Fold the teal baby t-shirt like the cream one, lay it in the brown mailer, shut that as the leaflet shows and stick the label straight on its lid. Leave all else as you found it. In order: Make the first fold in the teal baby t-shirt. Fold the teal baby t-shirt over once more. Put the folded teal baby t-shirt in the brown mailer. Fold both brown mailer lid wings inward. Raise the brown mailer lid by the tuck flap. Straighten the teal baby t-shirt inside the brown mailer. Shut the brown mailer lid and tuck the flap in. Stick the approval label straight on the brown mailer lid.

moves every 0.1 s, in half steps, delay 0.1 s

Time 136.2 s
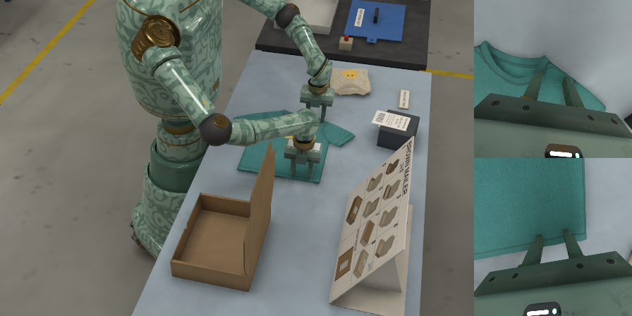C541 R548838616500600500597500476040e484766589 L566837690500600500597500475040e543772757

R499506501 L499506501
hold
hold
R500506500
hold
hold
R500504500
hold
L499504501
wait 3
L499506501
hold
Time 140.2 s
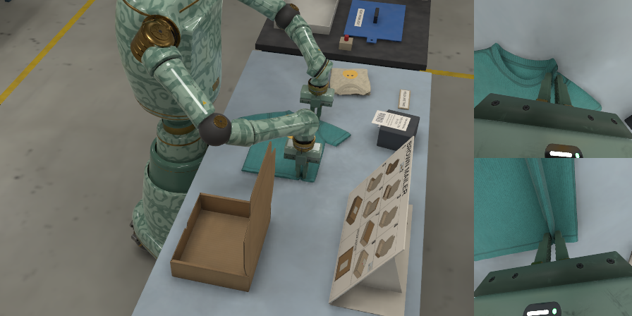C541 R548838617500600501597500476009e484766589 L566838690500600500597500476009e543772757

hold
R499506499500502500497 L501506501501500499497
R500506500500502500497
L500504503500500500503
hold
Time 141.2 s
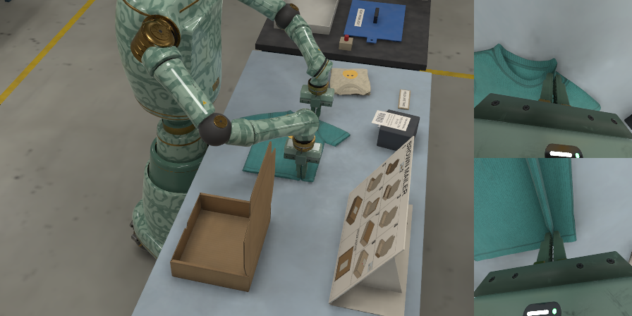C541 R548838617500600500597500475004e484766589 L566838690500600500597500476004e543772757

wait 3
R499506499500500500500
L501504501
hold
hold
R501500499 L501500501
R501494499 L501494501
R501484499 L503484500
R501472499 L503474500
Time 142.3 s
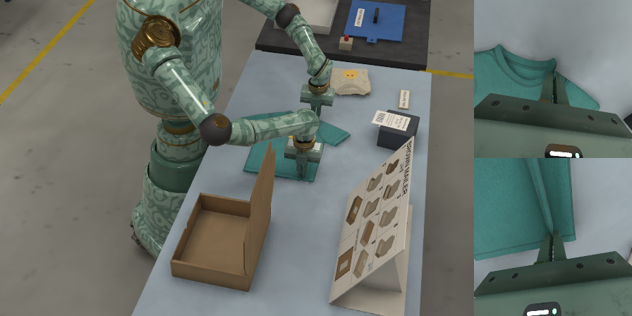C541 R549837616500600500597500475004e484765588 L566836690500600500597500476004e543771757

R501464499 L503464500
R504460498 L503460500
R504458498 L506458500
R504456498 L504458498
R503456500 L504456498
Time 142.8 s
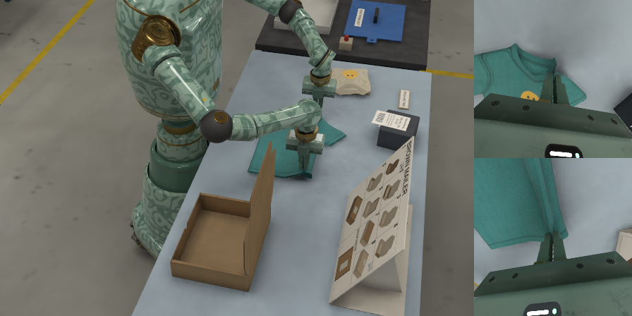C541 R550826616500600500597500476004e485760585 L568826689500600500597500476004e546766758

R501460499 L503460500
R501464499 L503464500
R503468500 L503470500
R503478500 L503478500
R501486499 L501486501
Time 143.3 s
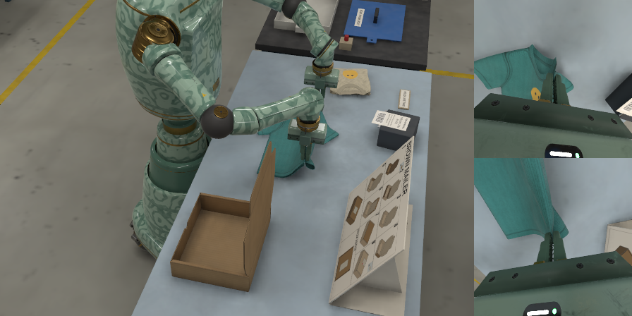C541 R551817616500600500597500475004e486755584 L568817689500600500597500476004e548761758

R500492500 L500492500
hold
hold
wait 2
R500496500 L500494500
R501490499 L501488501
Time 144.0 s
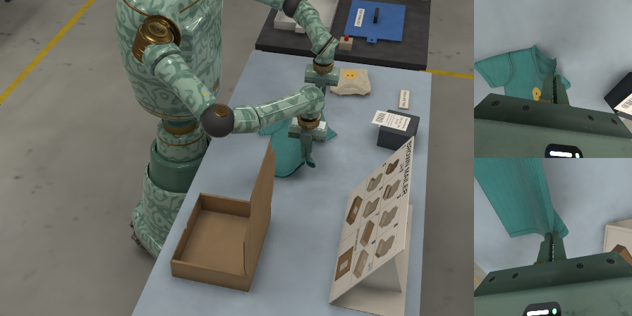C541 R551816616500600500597500475004e486754584 L569816689500600500597500476004e549761758

R504480498 L504480501501500499500
R506472500499500499500 L507474498
R507464498 L508464497500500497500
R508458497499500499500 L510458498
R511452497500500497500 L513452498
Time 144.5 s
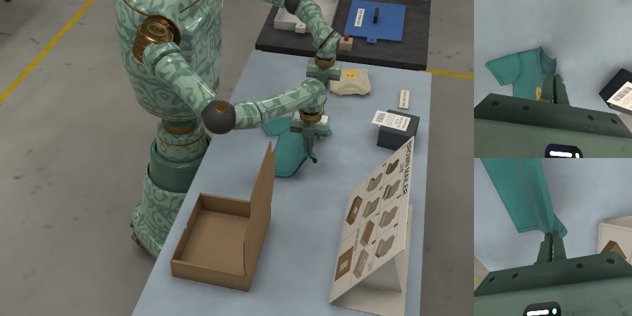C541 R553808615501600499597499476004e488750583 L571808689502600500597499476004e551756758

R513450498 L513450495499502499500
R514448497500500497500e510478501 L513448495498502496500
R515444495e509476503 L514444497
R517444497497500497500 L517444497500500497500
R517444497 L517444497500500497500
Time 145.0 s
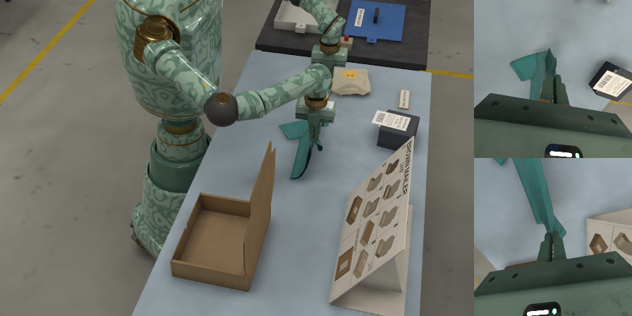C541 R557794614504600499597496476004e490743583 L575794688504600499597496475004e553747757

R517448497500500497500 L517448497500500497500
R517450497500500497500 L515450495498500496500
R515454495498500496500 L515454495
R515458495 L517458497500500497500
R517462497500500497500 L518462495500500497500
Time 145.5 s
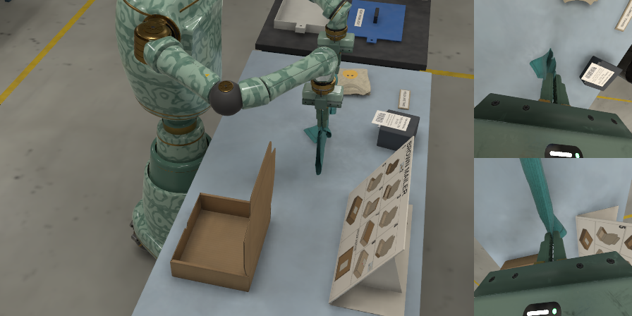C541 R562781613506600498597493476004e493735584 L579781687506600499597494475004e555739755

R520466497500500497500 L521464495
R523466496 L522466494500500497500
R525464494498500496500 L524464495498500496500
R528464493 L527464495498500496500
R528462493498500496500 L528464493498500496500e501490479
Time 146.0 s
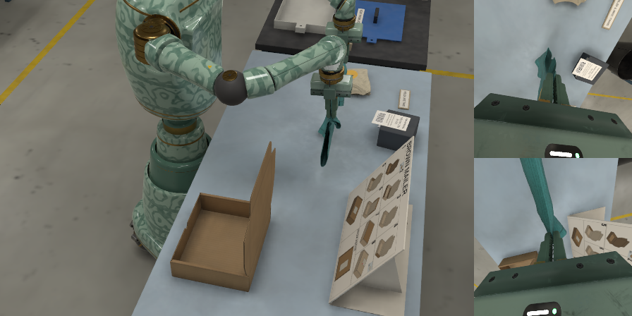C541 R568772611509600498597491476004e497729588 L586772685509600498596491475004e555733751

R528464493 L529466492e499488477
R529466492498500496500 L529468492498500496500
R531468493 L529466492
R528470493 L527470492500500497500
R525472494500500497500 L525472494500500497500
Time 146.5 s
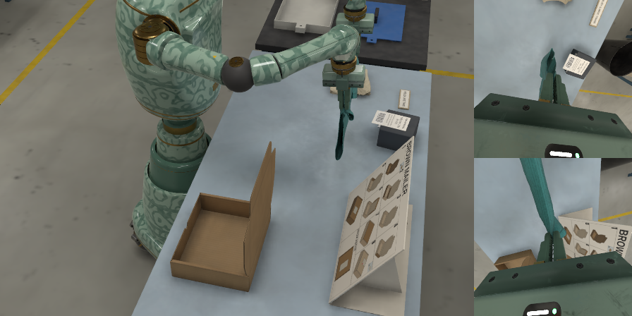C541 R577763609511599497596489476004e502722594 L594763683511599498596489475004e555728745

R522476494498500496500 L524476495498500496500
R520480497 L520480494
R516484498 L515484495500500497500
R511488497500500497500 L510488498
R507490496 L507490498
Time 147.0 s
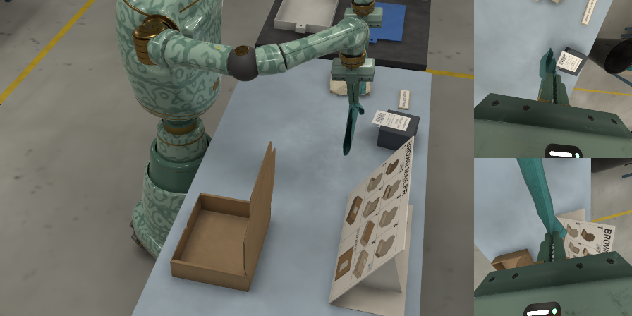C541 R582759608513599496596487476004e504719599 L599759681513599497596487475004e554725741

hold
hold
hold
hold
hold
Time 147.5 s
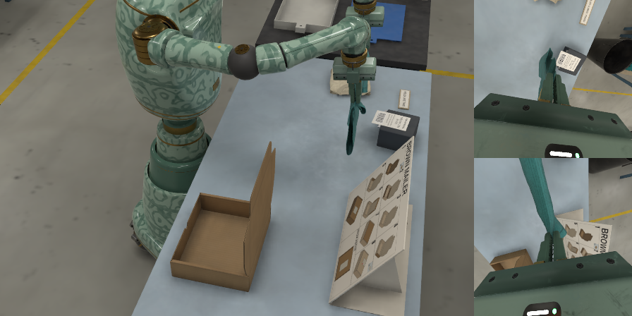C541 R582758608513599496596486476004e505719600 L600758681513599497596486475004e554725740

hold
hold
hold
hold
hold
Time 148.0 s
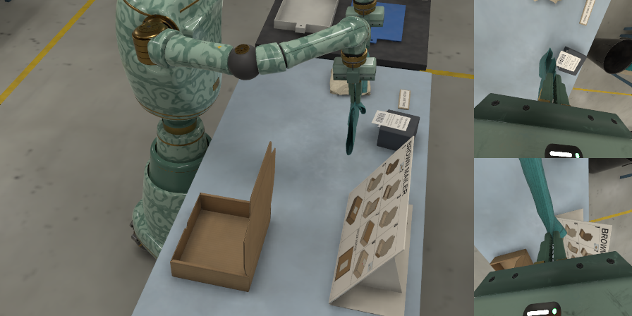C541 R582758608513599497596486476004e505719600 L600758681513599497596486475004e554725740

hold
R499502501 L499502501
R497506503 L496506502
R494514503 L494514503
R493518502 L493520504499500499500
R490522502 L492524503
R489526503 L490526505
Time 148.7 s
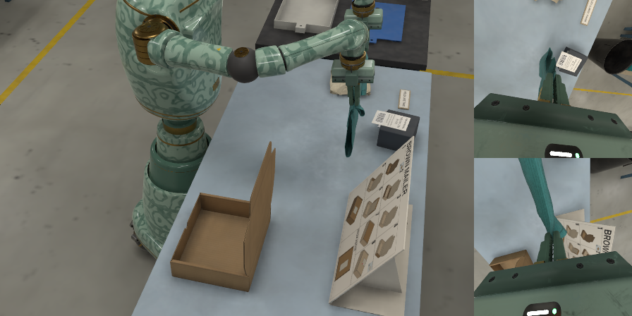C541 R581762608514599496596486476004e503722597 L599762682514599497596486475004e555728743

R489528503 L489526503
R487526502e495526487 L487526505
R484526502 L486526506
R482526505 L483528506
R478528506 L478528506
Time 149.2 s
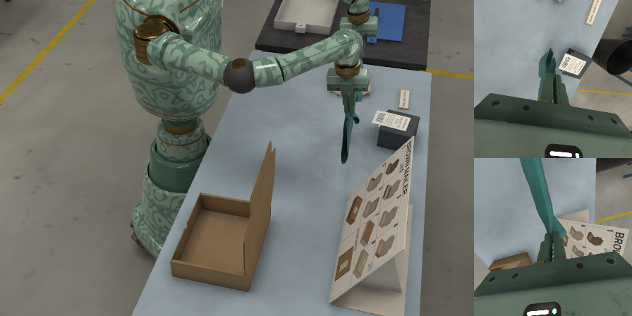C541 R578769609514599496596486476004e501728593 L596769683514599496596486475004e555733747

R473530508 L473528508
R469530507 L471530508
R468532508 L468532508
R465532508 L464534510
R462534508 L462534511
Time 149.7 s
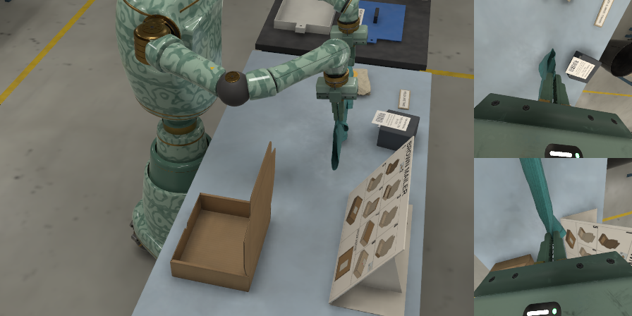C541 R570778611514599497596486476004e495734587 L588778685514599497596486475004e555739753

R458534510 L459536511
R456534511 L459534511
R456536511 L458534510
R456536508 L456536511
R456534508 L455538513
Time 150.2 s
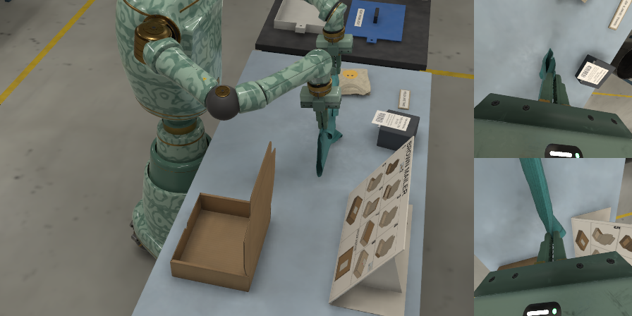C541 R559788614514599497596486476004e488741581 L577788687514599496596486475004e554745759

R456534511 L456534511
R456536511499502501500 L458534510
R458534510 L459534511e492528514
R461534510500500500500 L459534511
R461532510 L461532510
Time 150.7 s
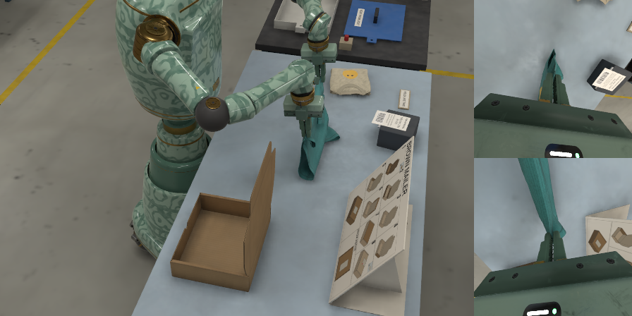C541 R548797617513599496596486476004e481747577 L566797690514599496596486475004e552751764

R461532510e474526492 L462532508
R462532508 L464534510
R461534510 L462534511
R461536510 L459536511
R458538510 L458536510
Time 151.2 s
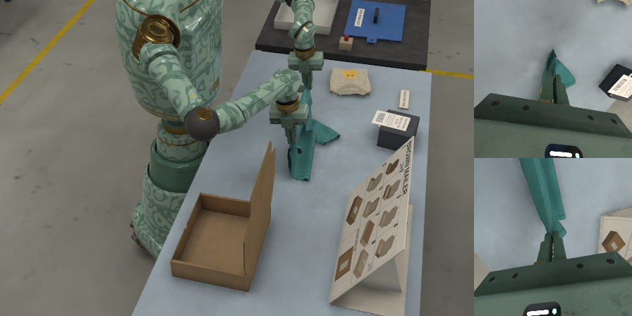C541 R538806619513599497596486476004e474752575 L556807693514599496596486475004e549757767

R458538510 L456538511
R456538511 L456538511
R456538511 L456538511
R455538510 L456538511
R456538511 L456538511
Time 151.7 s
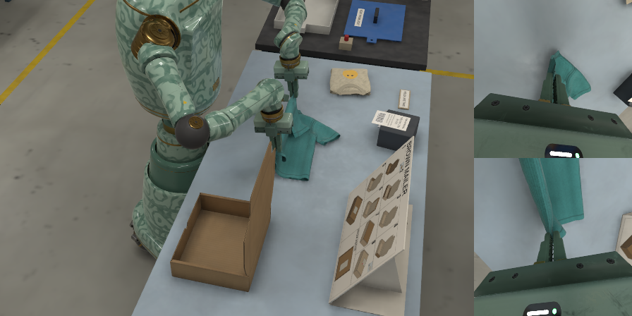C541 R527817622513599497596486476004e467758573 L544817695513599496596486475004e546764769

R456536511 L458538513
R458536510 L459536511
R461534510 L461534510e480532506
R464532510 L461532510
R465530508 L465530511
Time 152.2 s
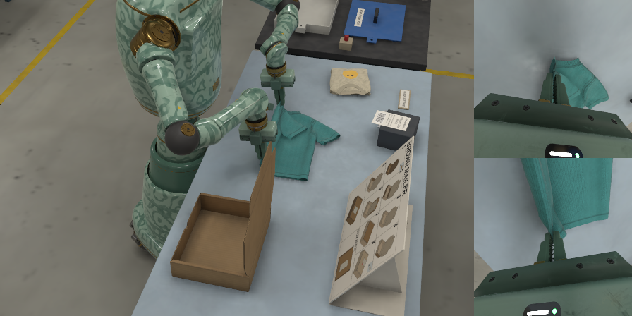C541 R516826625513599497596486476004e460762573 L534827698513599496596486475004e541771771

R468528508 L469528509
R472524507 L472524507
R475522506e496498499 L473522505
R478518506e504488496 L479518505
R483514503e507486496 L483514506
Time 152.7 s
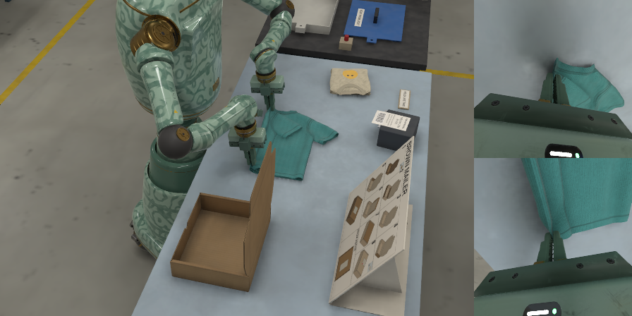C541 R508833627513599497596486476004e458763572 L526834700513599496596486475004e538776771

R487508502e506490497 L487510505
R493506502e504494498 L493506502
R496502502
L499500501
hold
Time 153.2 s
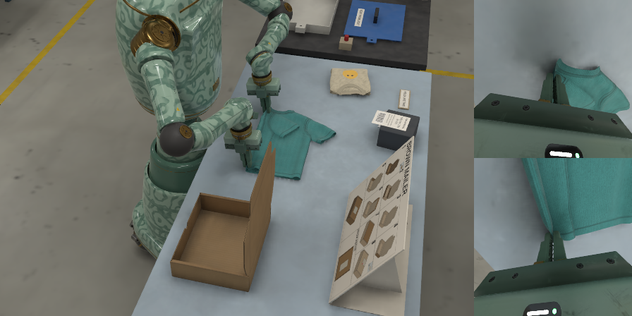C541 R505835627513599497596487476004e459761572 L524836701513599496596486475004e537777772

hold
R500500500499500499510 L499500501500498500510
R499500499 L497498500501498499511
R496500502e504494498 L494498500
R494498500500500500508e507490498 L494498500499500499507
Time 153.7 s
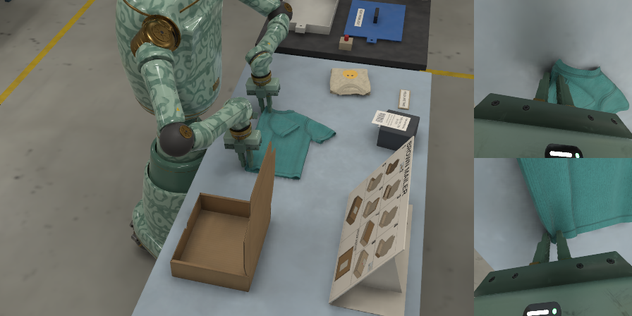C541 R505836627514599496596486476014e459761572 L523836701514599497596486476015e537777771

R496498502e507490498 L493498502
R496498502e504492498 L493496502
R496496502 L493492502501500501500
R493492502 L493490502501498501503
R493486502500500503500 L493486502500500503500
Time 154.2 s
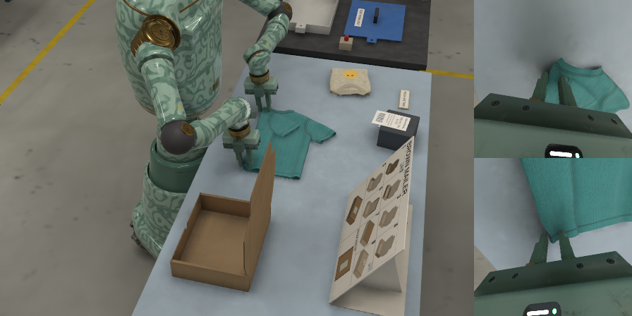C541 R504835628514599497596486476022e459759571 L521834701514599497596486476025e537777771

R493482502499500504504 L493484502500500503500
R493480502502500504500 L496480502502500504500
R496478502502500504506 L497478500502500504503
R499476501500500506500 L499476499502500504500
R503474500502500507508 L501474499502500507500
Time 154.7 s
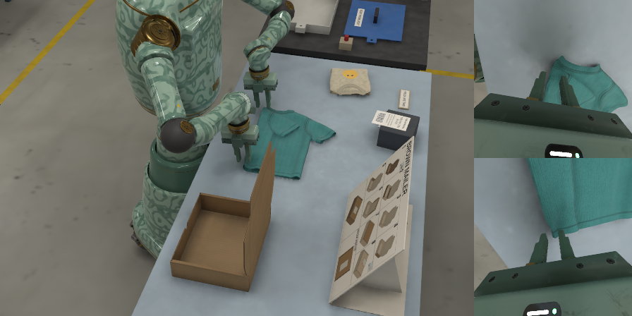C541 R503829628509600497597490476028e460756570 L520829701510599498597490476028e539774770

R507470498502500507500 L507470498502500507500
R508468497503500508500 L510468498503500508504
R510468498503500508500 L510468498503500508500
R510472498502500507504 L510472498500500508500
R508478500502500507500 L507478498502500507500
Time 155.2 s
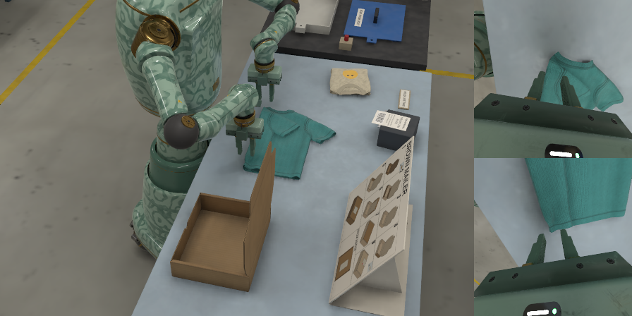C541 R505821627502600499597497476034e463752570 L523821701503600499597497476032e543768770

R506484500 L506484500502500504500
R503492500500500503500
L501498499500500500503
hold
hold
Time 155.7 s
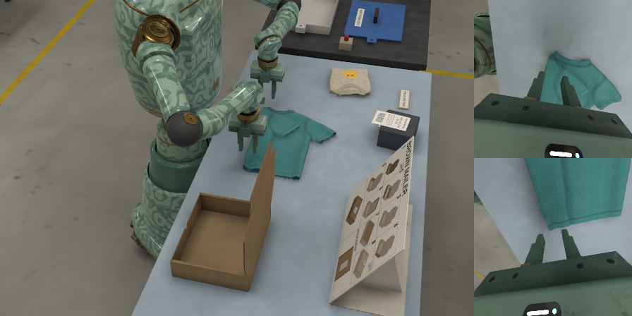C541 R506819627500600499597500476034e464751570 L524819701501600500597499476035e544767769

hold
hold
R504500498 L506500497
R511500497500500500497 L517500491500500500497
R524500495 L531500482
R532502495 L540502475
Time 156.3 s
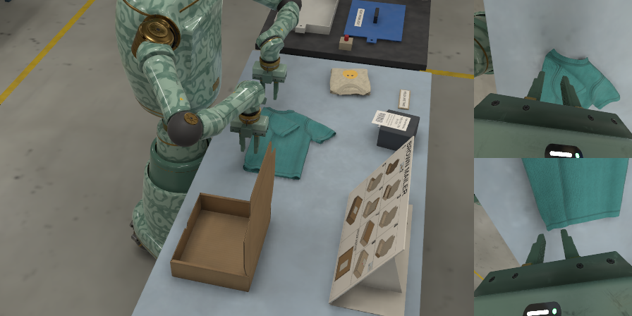C541 R509820627500600499597500476031e466751570 L527820699501600500597499476032e545766768

R539504493 L551504469499500501500
R544504492 L560504463e502504474
R548504490 L567504461e502504469
R551504490501502499497 L568504460500500500497e502502463
R552504488 L568504460
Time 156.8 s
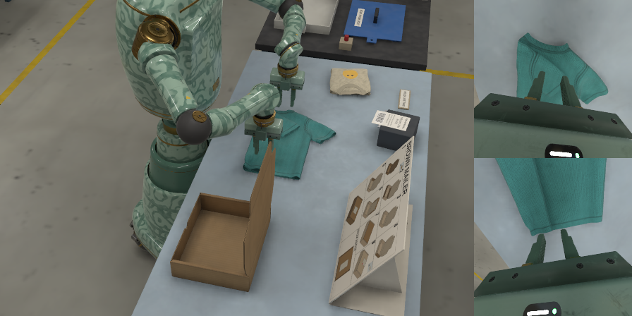C541 R521821624500600500597500475028e472751573 L543821689499600500597501476029e546766760

R549506489 L565506460
R545506490 L560506463
R539506493 L553506467
R535508495 L547510473499502499500
R532512492 L543514475
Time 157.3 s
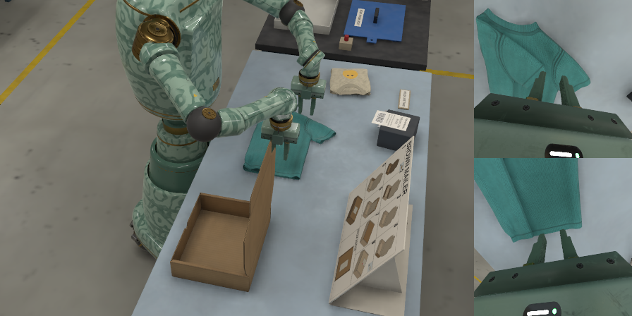C541 R533823622500600500597500475028e478752577 L559823680499600500597501475029e546766750

R532518492 L542518476
R531522493 L542522476
R531524493 L539524476
R529524492 L536524476
R525522494 L533524479
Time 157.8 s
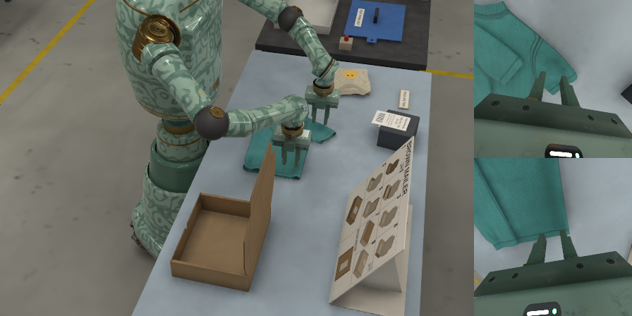C541 R541829619500600500597500475028e483755581 L570829673499600500597501475029e544767740

R520518497 L528520482
R514514497 L519514488
R510508498 L511510494
R504504498 L506504497
hold
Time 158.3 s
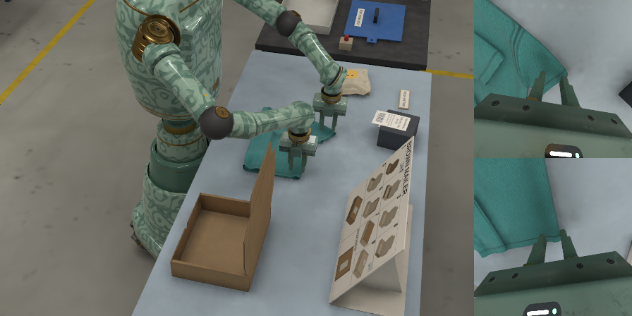C541 R545833618500600500597500475028e485757584 L575833670500600500597500475029e542766734

hold
hold
L499500501
R499504501 L499506501
R499512501 L499512501
R496518502 L499518499
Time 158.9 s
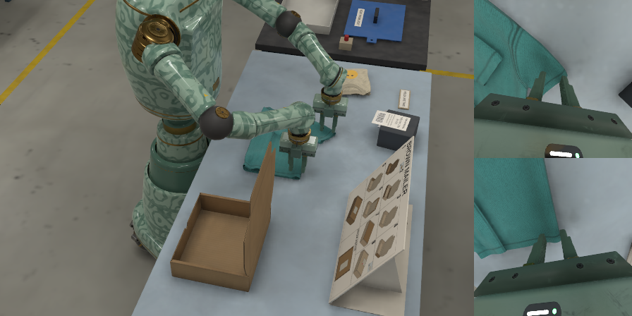C541 R545834619500600500597500475028e485757584 L575834670500600500597500475029e542767733

R496520502501498501500 L500520500
R496518502 L500516500
R497514500 L499514501
R497510500 L499510501500498500497
R497508500 L499508501
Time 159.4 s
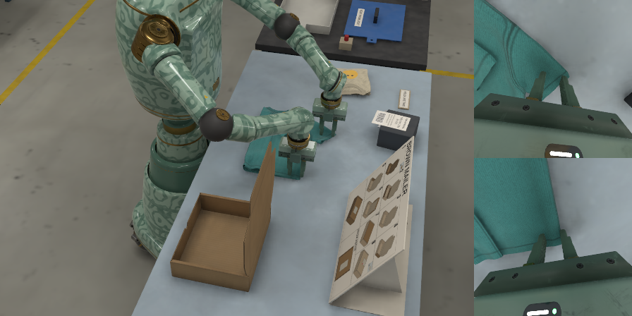C541 R544838619500600500597500476028e485759585 L575837670500600499597500476028e541768732

R500508500 L499508501501500501500
L499506501
R499506499
hold
R500504500 L499504501
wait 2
L499504501500500500503
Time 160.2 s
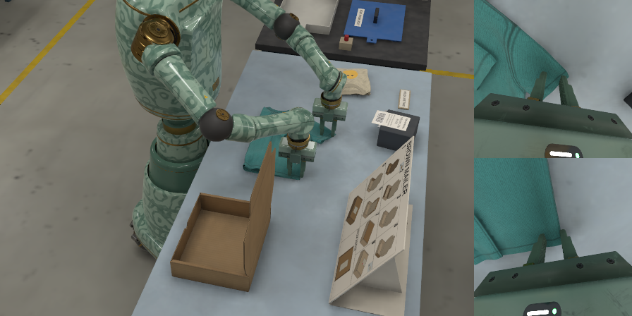C541 R544838619500600500597501476028e485759585 L575837670500600500597500476026e541768732

hold
L499506501
L499506501501500501497
R499506499500500500492 L499504501501500501491
L499504501501500501495
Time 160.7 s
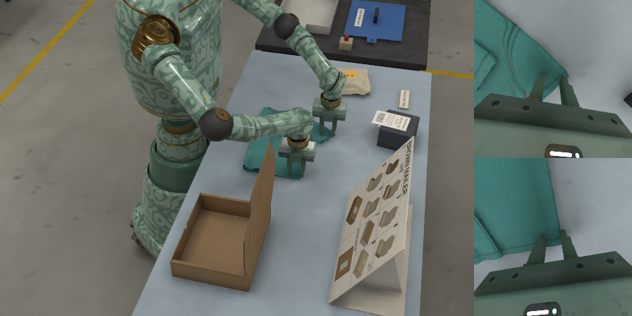C541 R544838619500600500597500476028e485759585 L575837670500600500597500476021e541768732

L499506501500500500503
R500504500
R500504500499500499497 L499504501500500500494
hold
R501506499 L500506500
